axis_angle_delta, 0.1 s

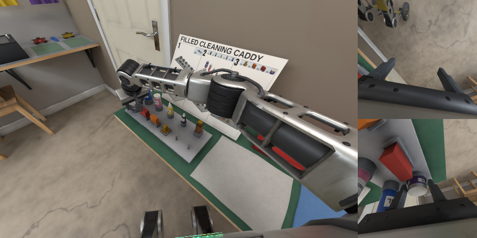R 559 160 44, 36 24 -90, -55 84 0, 54. L 273 419 205, 0 0 -100, 0 100 0, 110. Base. Head -5 48. Camera 119 -7 414, 67 -6 -74, -9 -100 0

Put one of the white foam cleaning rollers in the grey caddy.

right position: 0.0 0.0 1.5
base: 0.0 0.0 0.0
